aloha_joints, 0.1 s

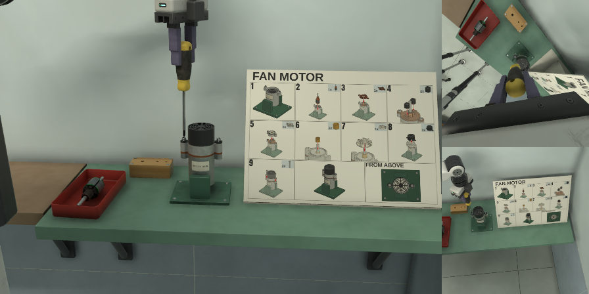R joints -13 115 84 83 65 98 -130, 697 -290 307, 0 0 -100, 84 -55 0, 32. Torso joints 627. Camera -285 -422 472, 94 5 -34, 6 -100 0
[-0.226, 2.014, 1.470, 1.448, 1.137, 1.719, -2.268, 0.29, 0.627]

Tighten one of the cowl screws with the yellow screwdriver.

[-0.232, 2.052, 1.519, 1.450, 1.093, 1.677, -2.644, 0.21, 0.627]
